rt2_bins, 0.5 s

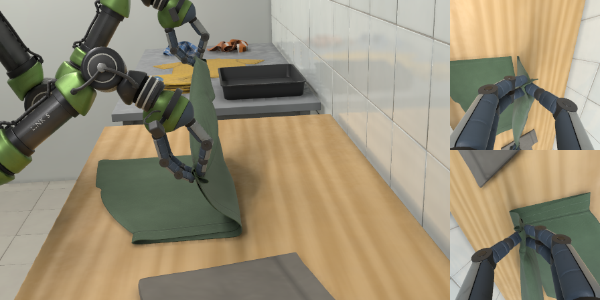R 586 -127 125, 33 1 -94, -94 14 -32, 1, tips 0 -12 145, 12 6 146, -12 6 146. L 593 306 255, 33 1 -94, 94 -9 33, 0, tips 0 8 143, 12 -5 145, -12 -6 146. Base. Camera 625 -1162 500, 2 95 -31, 100 -3 -5

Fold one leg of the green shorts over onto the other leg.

0 139 129 128 128 128 128 255 128 128 128 128 128 128 128 128 128 139 129 128 128 128 128 255 128 128 128 128 128 128 128 128 128 118 128 128
